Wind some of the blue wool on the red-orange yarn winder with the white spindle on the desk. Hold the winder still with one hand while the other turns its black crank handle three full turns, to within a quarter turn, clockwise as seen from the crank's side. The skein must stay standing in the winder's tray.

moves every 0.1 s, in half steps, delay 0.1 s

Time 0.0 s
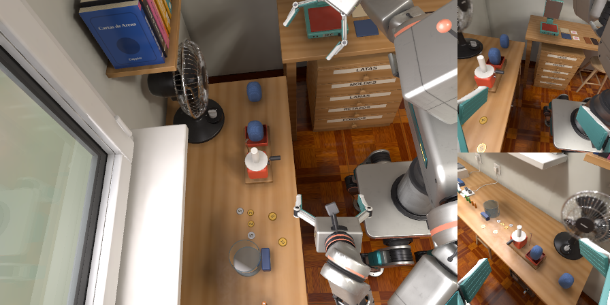C562 R523714445434561455429470564144e572732536 L529745339502559581600504496144e553779251

hold
R494504500500504498500 L495502508500494498500
R486510497498508496500 L491504517498486496500
R472522492496514494500 L484506533498476494500
R463532487497520492500 L477508545497468492500
R455540485497522490500 L474510554497462490500
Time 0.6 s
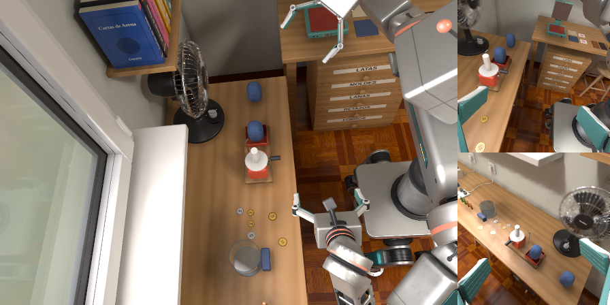C562 R520716444434562458432473568144e570731535 L527746342495560580600501505144e551779252

R451544481495524490500 L472510558497458488500
R451550479495524490500 L474512560499458488500e463496544
R451554477495526490500 L474512560499458488500e461492547
R454558475497524490500 L476514561499458488500e459486549
R458562473497524492500 L476514561497458490500e457476549
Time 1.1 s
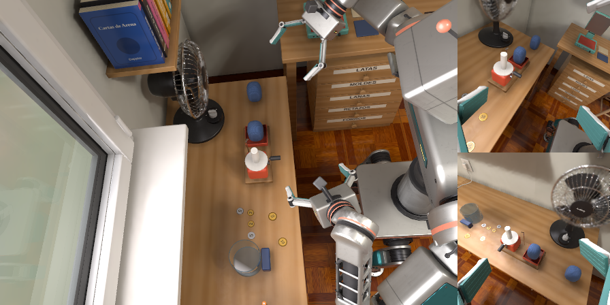C562 R509727439432567469444481581144e560732530 L520748356476563574593492537144e544778260

R462564473497522492500 L480516563497458490500e455470549
R466566472495522492500 L482518565497458490500e453454543
R468568472495520492500 L484522565497458488500e454440535
R472570474495520492464 L484522563497458488460e454426531
R476572476497520492500 L486526559499458488460e457422537
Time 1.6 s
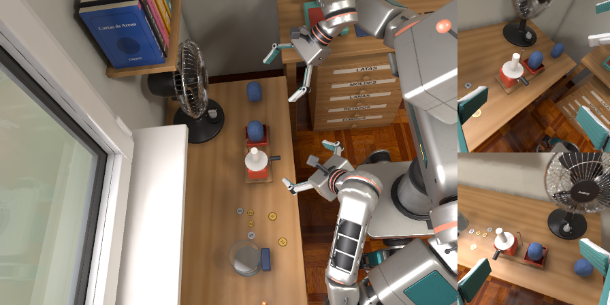C562 R500742433433571478458488590144e550735523 L516753370460568561574485565144e533769271

R482574477497520492500e472510474 L488528557499458488460e459424545
R483576479497520490500e477498480 L490532553497458488460e460426555
R487576481497520492500e483488485 L490534551497458488460e464424562
R493576485495522492500e485486485 L491536547497460488460e470420560
R495578486495522492500e485486485 L489538541497460488460e476420559
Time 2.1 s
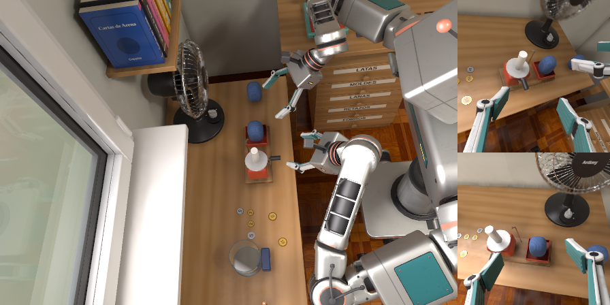C562 R496759428435575487473493596108e544736517 L513760383449574544547481586073e523752282

R499580490495522490500e487486485 L488540535497458488482e482424559
R500580494495522490500e487486485 L488542531497458488500e486436561
R504576498495522490500e487488487 L486544525497460488500e490450555
R506570502497520490500e489492489 L485544517497464490500e493462548
R506558504497518492500e493492491 L485538509499468490500e495472538
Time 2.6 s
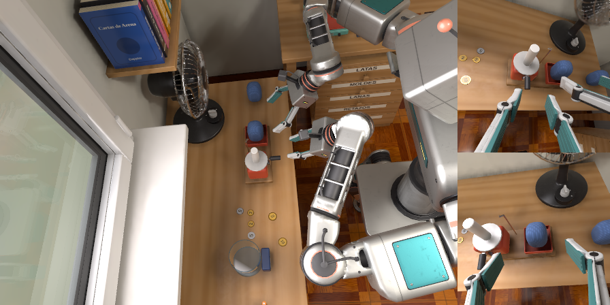C562 R496777426439579495490498599108e540733513 L510769390445580525515481597044e519736295

R508546507497514492500e494498494 L490532505499474492500e498480528
R506530504498510494500e496502498 L492522501500482494500
R502516504e498504500
Re500502500
R500500500
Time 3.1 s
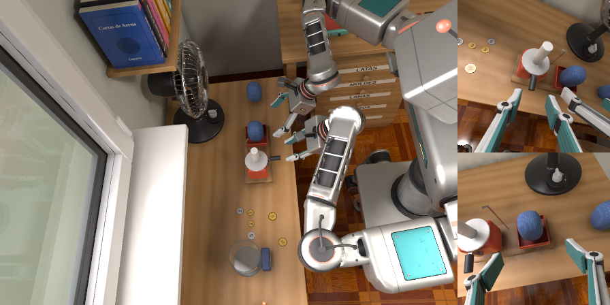C562 R497786427443582500499500600108e539733512 L508775391445582516499481598044e518732302

hold
hold
R490514499 L492512501e500498500
R478534501498500500500 L484526505498500500500e500498498
R464552500 L474540506e500500496
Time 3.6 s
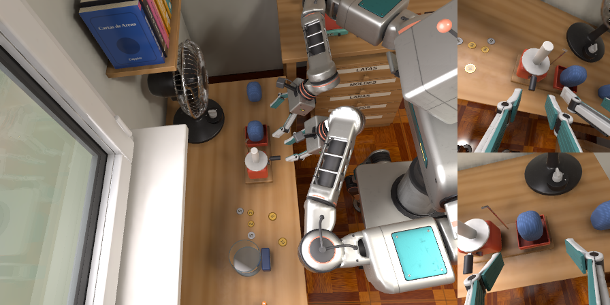C562 R496787427443582500499499600108e539733512 L507776391445582515499481598044e518732301

R458562499e494522496 L469546508e500502496
R456564497e491516491 L467550508e500502496
R456564497500500502500e493520489 L468550506e500502496
R460558497 L468546506e500498498
R466552498 L474540506e500494500
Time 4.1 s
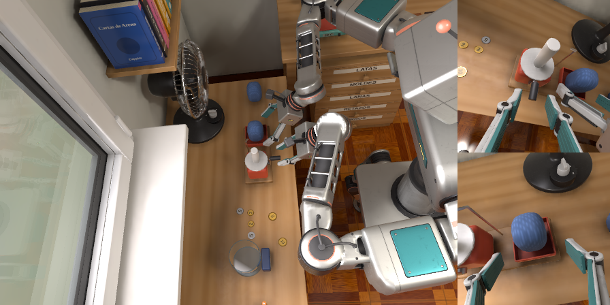C562 R487801427443582499499500600108e538738510 L500786393445583515499482598044e518732301

R472540498 L480532505e500490502
R480528501e498508496 L486520503e502488502
R490516499e498500498 L494512502e502492500
R496506500
hold
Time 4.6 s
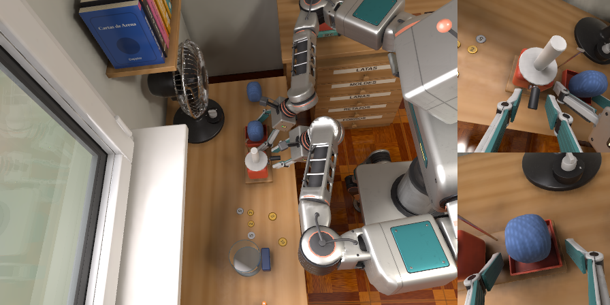C562 R482808426443582499499500600108e537742509 L496792394445582515499482598044e518730301

R500500500500502500460 L500500500500500500460
R500500500500502500460 L500500500500500500460
R500500500500500500460 L500500500500500500460
R500500500500500500460
R500500500500500500460 L500500500500500500474
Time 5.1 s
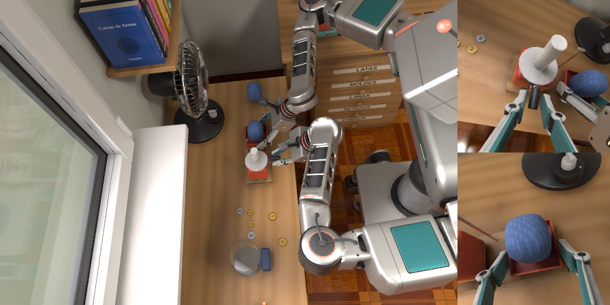C562 R482808427443582500499500600080e536742508 L496792394445582515499481598015e518730301

R500500500500500500490
R500500500500500500490
R502506500500500500490e498494498
R502514500502500500500e493486491 L498500502e500488502
R504524500506500500500e487478487 Le502482504
R504534500508500499500e483478481 L496500502
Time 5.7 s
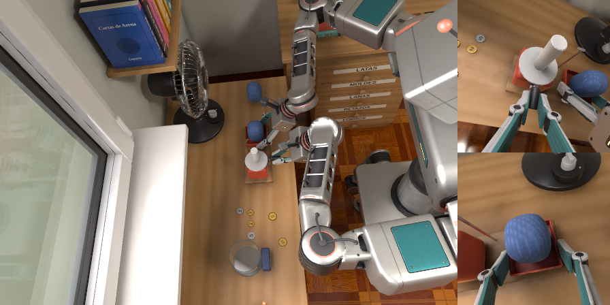C562 R482808427442581500499500600081e536741508 L496792394445582515499481598015e518730301

R506538502e485484483 Le500484504
hold
hold
hold
hold
